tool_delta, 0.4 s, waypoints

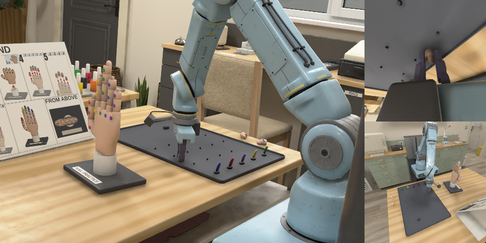R 38 444 1262, 0 100 0, 12 0 -99, 16. Base. Camera 466, 3 27 96, 100 -10 0

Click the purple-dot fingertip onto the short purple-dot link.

R489511364501500447484 B500500500
